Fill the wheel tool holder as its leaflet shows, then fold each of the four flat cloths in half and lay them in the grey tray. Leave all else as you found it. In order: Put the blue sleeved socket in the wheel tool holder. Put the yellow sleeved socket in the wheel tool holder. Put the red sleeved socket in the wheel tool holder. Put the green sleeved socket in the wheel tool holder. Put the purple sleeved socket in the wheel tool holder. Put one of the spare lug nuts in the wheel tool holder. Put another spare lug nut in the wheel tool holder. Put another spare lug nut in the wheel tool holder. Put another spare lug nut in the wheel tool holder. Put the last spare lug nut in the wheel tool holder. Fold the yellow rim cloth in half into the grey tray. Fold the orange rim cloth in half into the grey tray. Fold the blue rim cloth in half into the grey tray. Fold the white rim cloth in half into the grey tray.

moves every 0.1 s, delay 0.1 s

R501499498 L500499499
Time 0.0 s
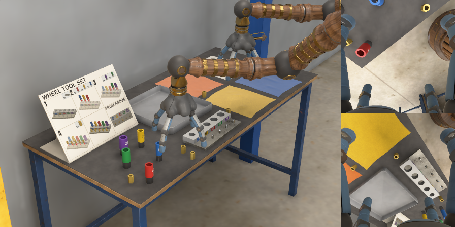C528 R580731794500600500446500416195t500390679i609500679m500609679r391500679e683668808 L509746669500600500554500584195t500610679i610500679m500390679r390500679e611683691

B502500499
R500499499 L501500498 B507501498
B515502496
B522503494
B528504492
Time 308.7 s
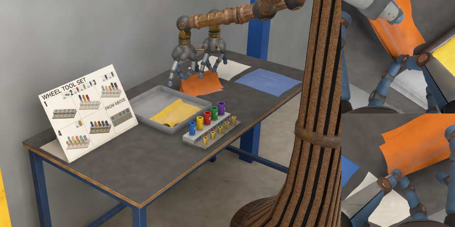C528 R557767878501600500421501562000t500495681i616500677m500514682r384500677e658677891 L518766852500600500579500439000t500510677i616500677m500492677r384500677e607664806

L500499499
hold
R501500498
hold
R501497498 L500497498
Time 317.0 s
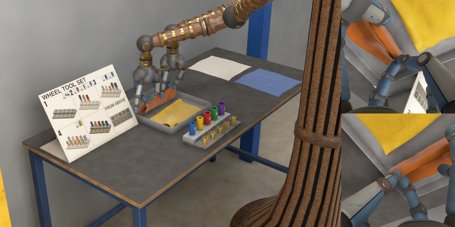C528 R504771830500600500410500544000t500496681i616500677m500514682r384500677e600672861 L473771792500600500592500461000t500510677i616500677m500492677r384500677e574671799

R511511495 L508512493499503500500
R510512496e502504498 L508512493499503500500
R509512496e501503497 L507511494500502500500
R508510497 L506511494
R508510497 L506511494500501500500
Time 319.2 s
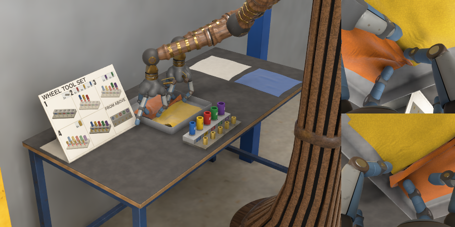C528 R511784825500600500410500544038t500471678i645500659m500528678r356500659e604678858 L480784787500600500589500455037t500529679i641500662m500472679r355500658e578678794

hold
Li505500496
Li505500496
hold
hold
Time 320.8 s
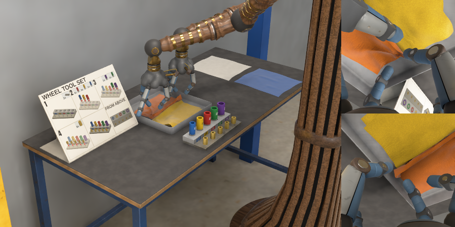C528 R514771823499600501410499545036t500472679i646500658m500528679r354500657e606675864 L483771784500600500589500455036t500528679i646500658m500472679r354500657e582674798

R509476493e502495507 L508475493
R508478494e501495506 L508477494
R507481494 L507481494
R506485495 L506485495
R504489496 L504489496
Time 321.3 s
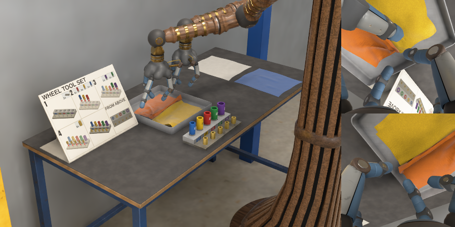C528 R518759820500600500410499544036t500472679i646500657m500528679r354500657e609673869 L487759781500600500589500455036t500528679i646500658m500472679r354500657e587671802

R503493498 L503493498
hold
R501499499
hold
hold
hold
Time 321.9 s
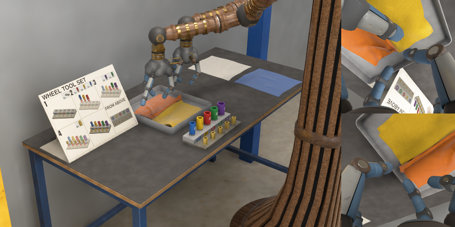C528 R519757819500600500410500544036t500472679i646500657m500528679r354500657e609673870 L487757781500600500589500455036t500528679i646500658m500472679r354500657e588670802

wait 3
R506499503t500494500m500505500 L507499503t500506500m500494500
R513499507t500489500m500511500 L513499508t500511500m500489500
R521499512e518502513 L520499513
R527500517e524503517 L527499516
R534499522e532504520 L534499521e531493504
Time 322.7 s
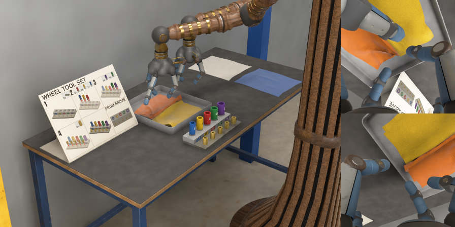C528 R524757822500600500410500544054t500463679i646500657m500536679r354500657e614674873 L492757784500600500589500455054t500537679i646500658m500464679r354500657e594669803

R539499524500501500500e538504521 L539500525e536491504
R541500526e541503520 L540499526500501500500e537490502
R542501526e541502519 L541500525e537490500
R541500525e541500517 L540500525e535490499
R540500525e541498516 L539500525e534489498
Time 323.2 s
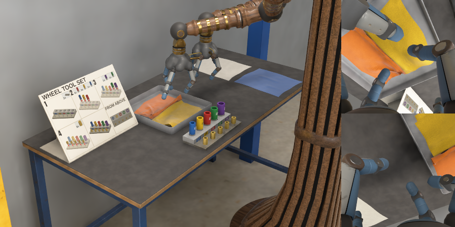C528 R545757836499600500411499545058t500461679i646500657m500539679r354500657e637676885 L513757798500600500589500454058t500539679i646500658m500461679r354500657e615664804

R540500525e541496515 L539500525e533489497
R540500526500501498500e541494514 L540500525e532489496
R541499526e542493512 L540499525500501500500e531488495
R541499525e543491511 L540499525e529488494
R540500525e543489510 L540500525e527488494
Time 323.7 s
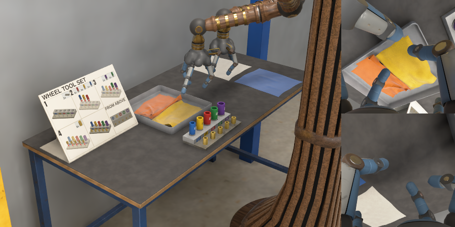C528 R567757851499600500411499546058t500461679i646500657m500539679r354500657e661674893 L535757813499600500589501454058t500539679i646500658m500461679r354500657e635658802

R540500525e543488508 L539500524
R540499525500501499500e543487506 L539499525
R540499525e543485505 L540500525
R540500525e543484503 L540500525
R540500524e542483501 L540500525500501500500
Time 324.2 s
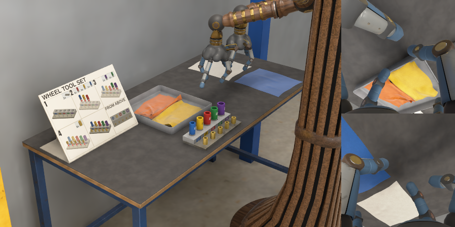C528 R589757866499600500411499547058t500461679i646500657m500539679r354500657e687667897 L557757828499600500589501454058t500539679i646500658m500461679r354500657e651651797

R540499525e541483499 L540499525
R540499525e541481498 L540499525
R541499525500501500500e540480496 L539499525
R540499525 L540500525501501499500
R540501525 L540501525
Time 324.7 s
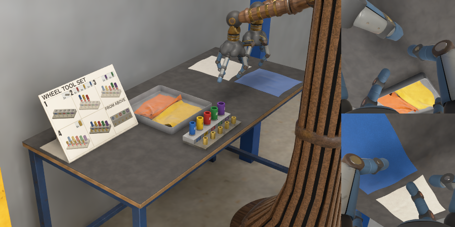C528 R612757881499600500412499547058t500461679i646500657m500539679r354500657e710657897 L579758843499600499588501453058t500539679i646500658m500461679r354500657e661646793

R540503525 L539502525
R540506525500501499500 L538506525e505498496
R539509525 L538510524e502500498
R537514525 L537514524e499504499
R535517524 L535517523e496508500
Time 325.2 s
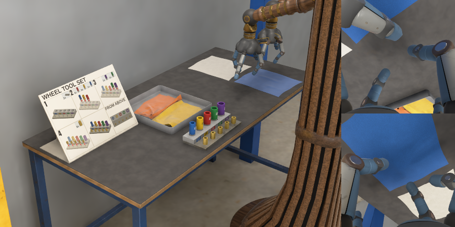C528 R632760894500600500412500548058t500461679i646500657m500539679r354500657e729648891 L598760856500600500588500453058t500539679i646500658m500461679r354500657e666645790

R530516520 L529516520501501500500e493509502
R524514516 L524514516
R518510511 L518510511
R513506508 L512507507
R506502503 L507503503
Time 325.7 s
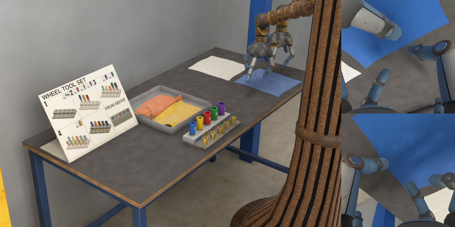C528 R649769907500600499412500548058t500461679i646500657m500539679r354500657e736646887 L615769868499600499588501452058t500539679i646500658m500461679r354500657e663649789

R502500500
L500499499
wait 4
L500499498
hold
hold
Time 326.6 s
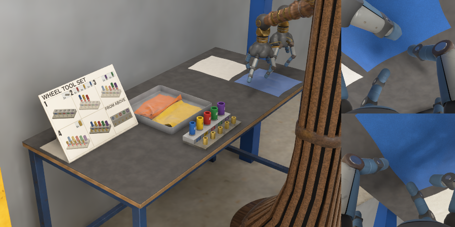C528 R650770908500600500412500548058t500461679i646500657m500539679r354500657e737646886 L617770870499600500588501452058t500539679i646500658m500461679r354500657e663649790

R500501499 L500500498
R500503499 L500502499
R501505499 L501505499
R501507499 L501507499
R500509499500501500500 L501509499
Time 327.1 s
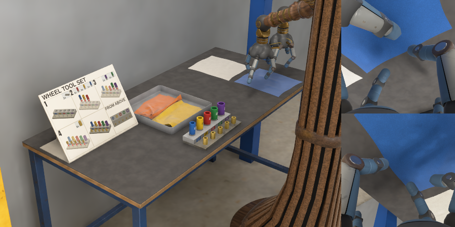C528 R651772908500600500412500548058t500461679i646500657m500539679r354500657e737647886 L617772870500600500588501452058t500539679i646500658m500461679r354500657e662650790

R500511499 L500511500
R501511499 L500512500
R501511500 L501511500
R501511500e495505501 L502511500
R501511500 L501511499
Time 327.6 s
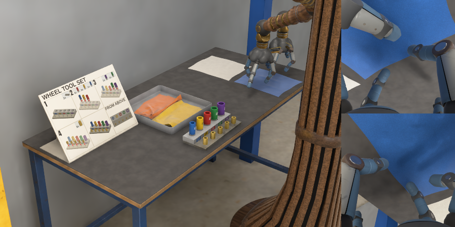C528 R651778909500600500413500549058t500461679i646500657m500539679r354500657e735651885 L618778870499600500588500452058t500539679i646500658m500461679r354500657e659654790

R500511500 L501511499e491504505
R500511499 L501511499e490506506
R501509499 L501510500
R501508499 L500508499
R500506498 L500505498
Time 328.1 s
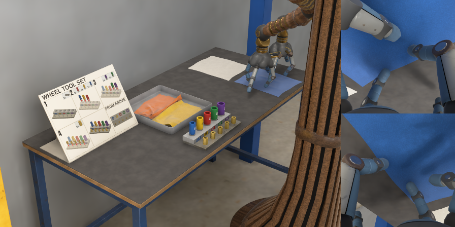C528 R651785909500600500413500549058t500461679i646500657m500539679r354500657e733654885 L618785871499600500588501452058t500539679i646500658m500461679r354500657e656658791

R500503498 L500503498
L500501498
hold
R500500499
hold
Rt500503500m500498500 Lt500497500m500502500
Rt500509500m500492500 Lt500492500m500508500
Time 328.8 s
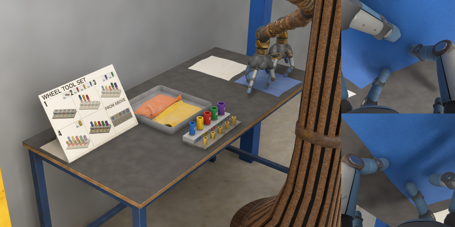C528 R651786909500600500413500549058t500461679i646500657m500538679r354500657e732655885 L618786871499600500588501452058t500539679i646500658m500461679r354500657e655659790

Rt500512500m500489500 Lt500488500m500512500
Rt500511500m500491500 Lt500489500m500512500
Rt500503499i498500501m500493498r501500502 Lt500495500m500506500
R502501498t500505498i493500506m500489496r506500505 L502501498499500499500t500498499m500505498
Rt500505497i492500506m500489496r508500506 Lt500495498i497500502m500510496r505500505
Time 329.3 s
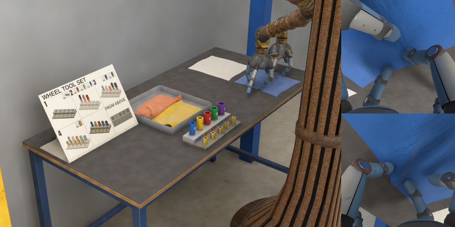C528 R650786909499600500413499549038t500474679i645500658m500532679r354500658e732655885 L617786871499600501588501452036t500526679i646500658m500470680r354500657e655659790

Rt500504498i492500506r508500506 Li493500506r507500506
Rt500502499i492500506m500497499r508500506 Li492500506r508500506
Ri492500505r508500505 Lt500498499i492500506r508500506
Ri492500505r508500505 Lt500498499i492500506m500502499r508500506
Ri492500505m500499500r507500505 Lt500504502i509500493m500496503r491500493
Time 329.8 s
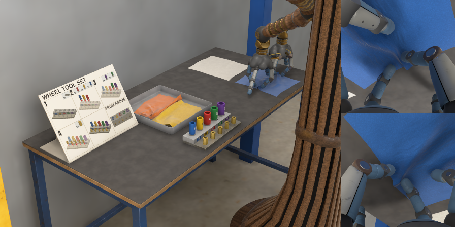C528 R651787909500600500413500549024t500478676i633500667m500522676r366500667e732656885 L618787871500600499588500452022t500521677i637500665m500479676r363500664e654659791

Rt500501500r505500503 Lm500496503
Ri495500503r506500504
Ri495500503r507500504 L500499499
Rt500501500m500499500 Lt500502501m500497501
Ri497500502 Lt500502501
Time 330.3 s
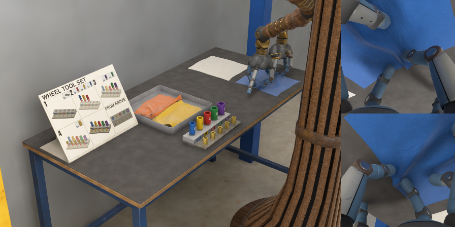C528 R651787909500600500413500549022t500479676i624500673m500521676r376500673e732656885 L618787871500600499588500452027t500524678i646500658m500477678r354500658e654659791

Lt500502501m500497501
Rt500501500m500499500
Rt500504499i501500500m500495498r499500500 Lt500496501m500503501
R499500499t500508497i499500500m500489495r501500500 Lt500496500
Rt500507497i497500501m500490495r503500501 Lt500495500m500504500
R499500500t500505497i496500502m500492496r504500502 Lt500494499m500506499
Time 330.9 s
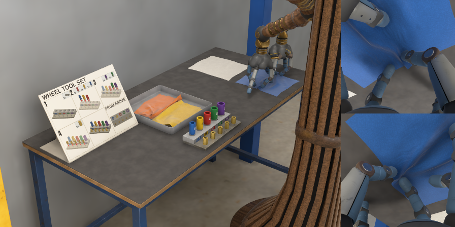C528 R651787909500600500413500549009t500485675i621500675m500513673r379500675e732656885 L618786871500600500588500452024t500521679i646500658m500477679r354500658e654659791

R499499500t500504498i497500502r503500502 Lt500495500m500506500
R498499500i497500501r503500501 Lt500495500m500501500
Rr502500501 Lt500495500m500500499
R499499499m500498500 Lt500495500
R499499499 Lt500495500
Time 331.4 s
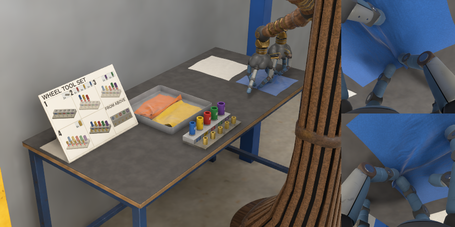C528 R650787910500600500413500549000t500489673i616500677m500509671r384500677e731656885 L618786871500600500588500452014t500513679i646500658m500479679r354500658e654659791

Rt500502500r501500500 Lt500495500
Rt500503499m500497499 Lt500494500
Lt500494500
Rt500504499 Lt500496498m500505498
Lt500492495i497500502m500512495r503500503
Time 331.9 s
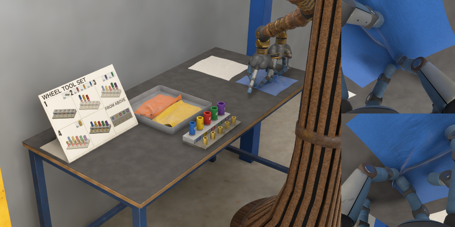C528 R650787910500600500413500549000t500489674i616500676m500508672r385500677e731656885 L618786871500600499588500452007t500506680i646500658m500479679r354500658e654659791

Rm500496498 Lt500499500i500500499m500501500r500500499
Rt500504498m500495498 Lt500498502i501500499m500502502r499500499
Lt500499502r498500498
Lm500504501
Rm500494497 Lm500506500
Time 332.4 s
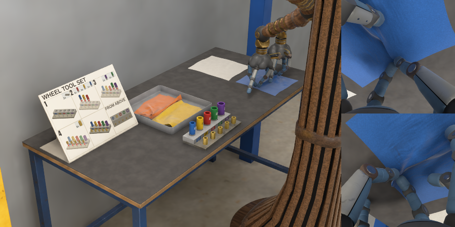C528 R650787910500600500413500549000t500490675i616500676m500508673r385500677e731656885 L618786871500600500588500452000t500502680i646500657m500484679r354500657e654659791

Rt500510494i502500500m500487492r498500499 Lm500506499
Rt500516490i501500500m500479485 Lt500496498m500507496
R500498499t500517489m500478484r499500500 Lt500486493i495500504m500519488r505500505
R500495498i498500500 L501498497t500477486i493500506m500530479r508500506
R500492498r501500501 L501494498t500473482i492500506m500536473r508500506
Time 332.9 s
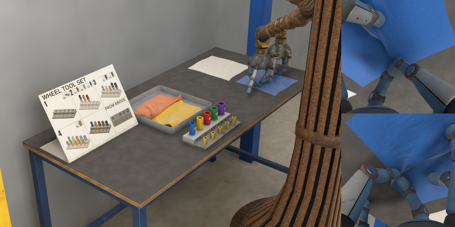C528 R650787910500600500413500549000t500490675i617500677m500508673r383500676e731656885 L618786871500600500588500452000t500501680i643500660m500487679r356500660e654659791

R500489499i499500500 L501489499t500473482i492500506r508500506
R501486499 L500486498i492500506r508500506
R501483499 L500484498i492500505r508500505
R500481499 L500482499i492500505r508500505
R500481499 L500481499t500475483i492500505r508500505
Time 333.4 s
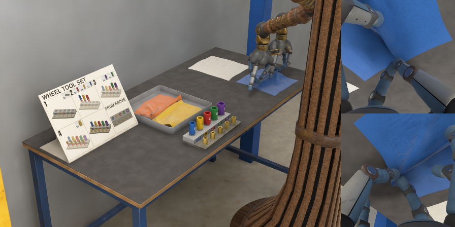C528 R650780910500600500413500549000t500491675i616500676m500508673r384500677e733652886 L618780871500600500588500452000t500500679i631500669m500487679r370500669e657656790

R500481498 L500482498t500480481i492500505r508500505
R500481498 L500482499i491500505r509500505e504489503
R500482499 L500483499t500485485i491500504m500529479r509500504e503489504
R500485499 L500485498t500490491i491500504m500518488r509500504
R500488499 L500489498t500496496i491500504m500508495r509500504
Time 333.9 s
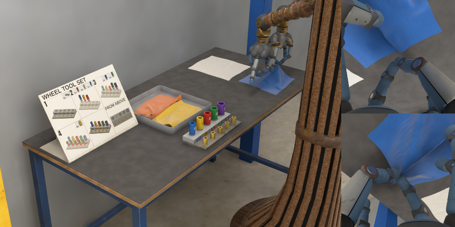C528 R650770910500600500413500549000t500491675i616500677m500508673r384500677e736647887 L618771871500600500588500452000t500503678i618500676m500490677r383500676e662650790

R500490499 L500491499t500501499i491500504m500499500r509500504
R500494498 L500494499t500501499i502500499r498500499
R500497498 Li511500495m500499500r488500495
Li515500493r484500492
Lt500491495i514500493m500511493r486500492
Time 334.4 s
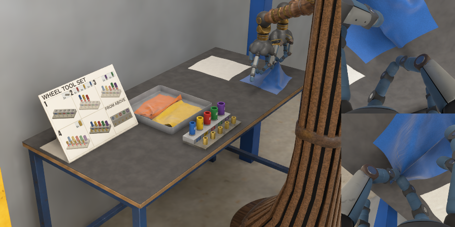C528 R650767910500600500413500549000t500491675i616500677m500508673r384500677e737644887 L618767871500600500588500452000t500507677i618500676m500489677r382500676e663648790

Lt500482488i507500496m500523483r493500496
R500500499 Lt500486490i504500498m500520485r496500498
R501501499 L501502499t500503497i508500495m500504494r492500495
R502502499 L501504501t500521502i515500489m500482502r485500490
R503504500500499500500 L501506502t500533505i514500489m500473504r484500488
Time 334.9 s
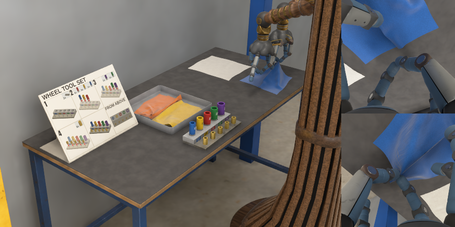C528 R650767910500600500413500549000t500491675i616500677m500508673r384500677e737645887 L618768871500600499588500452000t500507675i632500668m500491674r368500668e663648790

R504506500 L502508503t500525504i511500491m500476506
R504507500500499500500 L503511504t500511501
R505508501501498500500 L503511504t500500499m500497501
R506508501e499500501 L503512503
R506508501500499500500e499500501 L503512504m500501500
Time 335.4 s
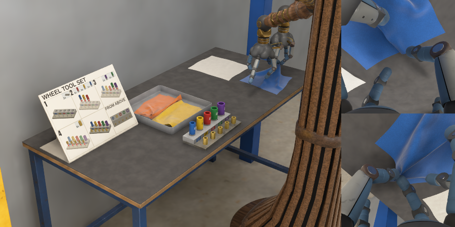C528 R652771911500600500412500547000t500491675i616500677m500508673r384500677e737646886 L619773874500600499588500452049t500535679i645500658m500466679r354500658e659652791

R505508501500499500500 L502512504t500499500
R504507501500499500500 L502511503t500499500
R504506501500499500500 L501510501m500501500
R503505500500499500500 L501508500t500499500
R503503499501499500500 L501506499m500501500
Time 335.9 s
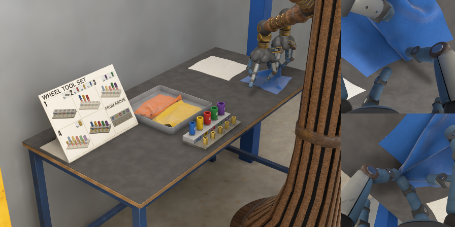C528 R655776912500600499410500545000t500491675i616500677m500508673r384500677e737647886 L620781876500600499588500452046t500533679i645500658m500467679r354500658e654656793

R502501499 L500503498
hold
hold
hold
L501500499
L502501499
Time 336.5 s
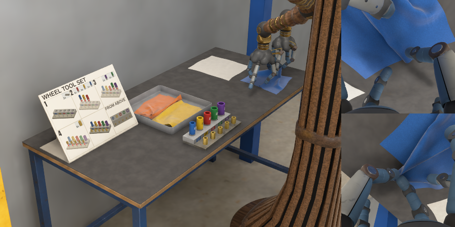C528 R655777913500600500410500544000t500491675i616500677m500508673r384500677e737647886 L621782876500600499588500452045t500532679i645500658m500468679r354500658e653658793

L502502499
L503503499501501500500
L503504498e496501502
L504504498
L503504499
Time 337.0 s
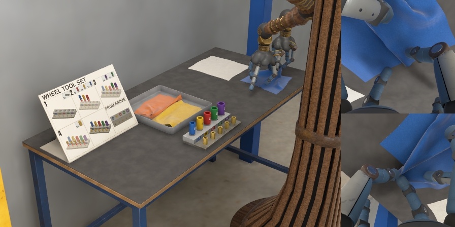C528 R655777913500600500410500544000t500491675i616500677m500508673r384500677e737647886 L622784876500600500587500451045t500532679i645500658m500468679r354500658e652658792

L501505499500501500500
L500503499
L499501498
L500500498501500500500
L500500498
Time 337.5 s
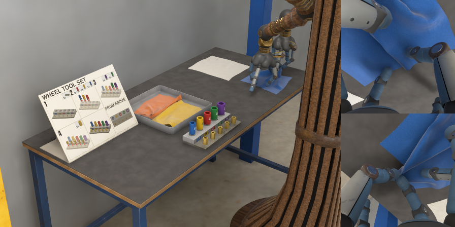C528 R655777913500600500410500544000t500491675i616500677m500508673r384500677e737647886 L622787876500600500587500450044t500532679i645500658m500468679r354500658e651659793

hold
hold
Lt500495500m500505500
L501500498t500490500m500511500
L502500497t500488500m500512500
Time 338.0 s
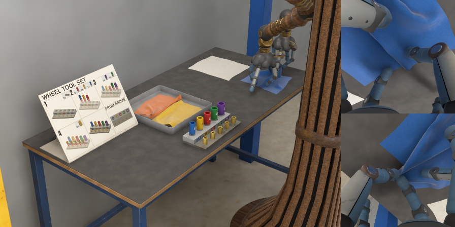C528 R655777913500600500410500544000t500491675i616500677m500508673r384500677e737647886 L622786876500600501587501450041t500530679i645500658m500469679r354500658e651659792

Lt500499499m500505498
L503501497t500496498i496500503m500511495r502500502
L503501497t500494497i492500506m500512495r507500506
L502499497i492500506r509500508
L502499497i492500506m500505498r509500507
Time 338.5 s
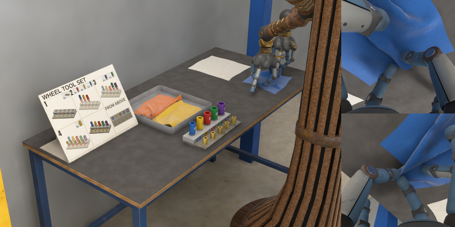C528 R655777913500600500410500544000t500491675i616500677m500508673r384500677e737647886 L623787876500600501587500450015t500518676i640500662m500483676r358500661e652660792

Li492500506r509500507
Li492500505r506500504
Li492500505r503500502
Li492500505
Li492500505r503500502
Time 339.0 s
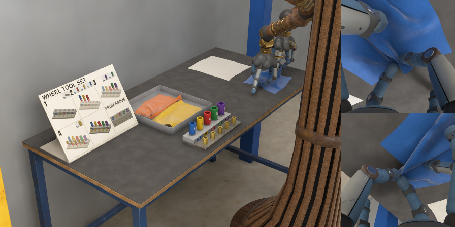C528 R655777913500600500410500544000t500491675i616500677m500508673r384500677e737647886 L624787876500600501587500450011t500516676i628500670m500486675r370500670e652660792

Li492500504
Li491500504
Lt500496498i497500502m500507497r499500499
Lt500491495m500514492r499500499
L500500499t500491495i499500501m500514492r501500500
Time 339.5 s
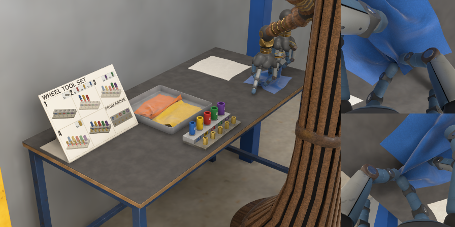C528 R655777913500600500410500544000t500491675i616500677m500508673r384500677e737647886 L624787876500600501587500450006t500514675i619500676m500489674r372500672e652660792

Lt500493497r504500502
Li497500501r505500503
Lr506500503
Lt500494497m500510494
hold
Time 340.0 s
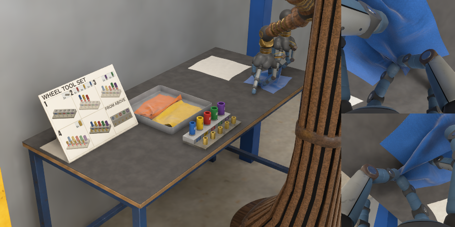C528 R655777913500600500410500544000t500491675i616500677m500508673r384500677e737647886 L624787876500600501587500450000t500511674i616500677m500492672r378500675e652660792

Lr503500501
Lt500493496r504500501
Lm500511493r504500501
Lr502500501
L500499498
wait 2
L500496498
L500494498t500487492m500519487
L500491499t500485491m500521485
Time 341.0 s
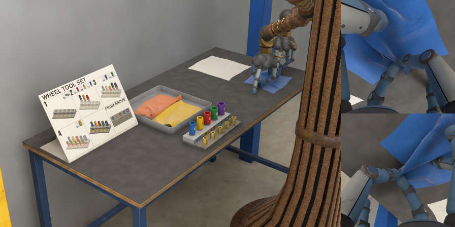C528 R655777913500600500410500544000t500491675i616500677m500508673r384500677e737647886 L624786876500600501587500450000t500511674i616500677m500492673r384500677e652660791

L500489499t500485490m500522484
R500497498 L500486499t500485490
R500496498 L500484498
R500496498 L500482498e506489503
R500496498 L500482498500499500500
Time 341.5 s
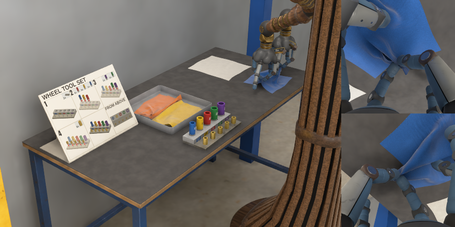C528 R655776912500600500410500544000t500491675i615500677m500508673r384500677e737647886 L624780876500600501587500450000t500510674i616500677m500492673r384500677e656656791

R500495498 L499483499
R499493498 L498484499
R499491499 L499483499
R499490499500501500500 L498483498
R499488498 L498483498499499500500
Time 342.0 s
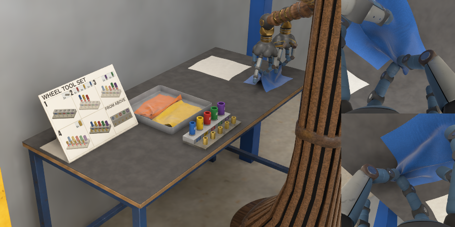C528 R655774912500600500410500544000t500491675i616500677m500508673r384500677e738645886 L623771876500600501587500451000t500510674i616500677m500492673r384500677e661650791

R499486498 L499483498
R498485498 L498483499e502490503
R498483499 L498483499e502490503
R498481499 L498483499e502491502
R498480499500501500500 L498483498e502492502
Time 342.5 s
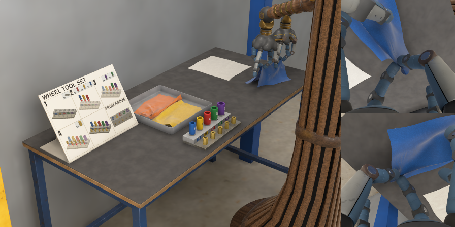C528 R654765912500600500411500545000t500491675i615500677m500508673r384500677e739641887 L622762876500600500588500452000t500510674i616500677m500492673r384500677e664645791

R497480499 L498483498e502492502
R497479499 L498483498e502492502
R498480499 L499485498e502493501
R498483498 L499489498e500495502
R499487499 L499491499500499500500
